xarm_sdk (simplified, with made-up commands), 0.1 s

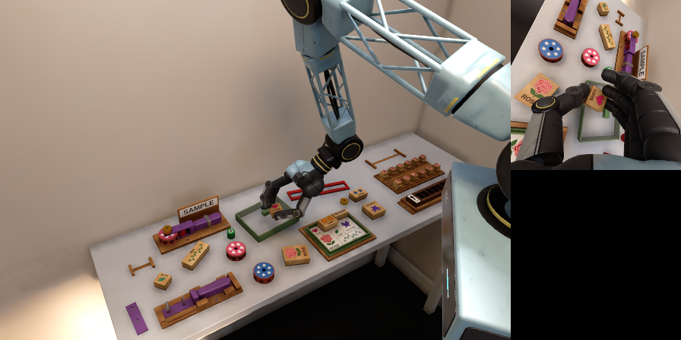R 562 -268 130, 57 39 -72, 80 -45 39, 21, tips 0 -23 175, 30 18 177, 0 21 177, -30 24 178. Base. Camera 302 582 915, 29 -76 -59, -94 -35 0
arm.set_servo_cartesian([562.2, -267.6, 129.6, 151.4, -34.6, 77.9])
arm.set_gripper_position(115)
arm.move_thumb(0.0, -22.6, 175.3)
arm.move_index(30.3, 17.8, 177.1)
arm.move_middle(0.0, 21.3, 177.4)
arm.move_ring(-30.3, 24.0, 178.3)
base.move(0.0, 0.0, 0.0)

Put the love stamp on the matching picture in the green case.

arm.set_servo_cartesian([508.4, -293.6, 124.9, 151.3, -34.8, 84.7])
arm.set_gripper_position(33)
arm.move_thumb(0.0, -16.8, 173.4)
arm.move_index(30.3, 17.9, 177.1)
arm.move_middle(0.0, 19.5, 176.7)
arm.move_ring(-30.3, 17.7, 176.4)
